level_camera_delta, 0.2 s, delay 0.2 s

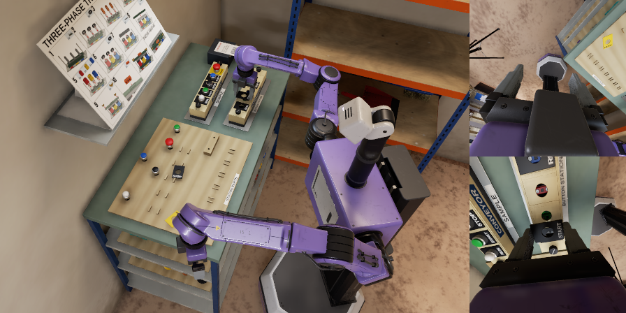R 73 1280 1273, 0 100 -1, 94 0 -34, 59. L -76 1077 443, 0 100 0, -18 0 98, 94. Base. Camera 1397, 2 81 59, 100 -3 0

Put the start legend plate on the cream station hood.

R507520518501500500490 L500500500 B500500500
